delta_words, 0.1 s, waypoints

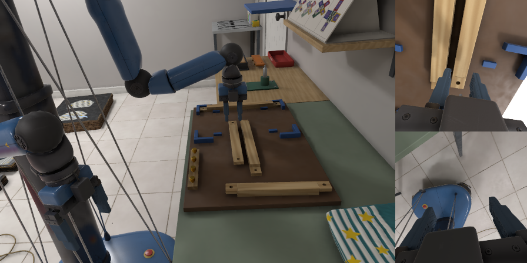R -270 448 445, 14 99 -5, -36 0 -93, 94. L 86 473 946, 0 100 0, -100 0 3, 35. Base. Camera 555, -4 48 87, 100 9 0

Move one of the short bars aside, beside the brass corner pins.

R tipaway 0 L near 3 tipaway 0 B500500500
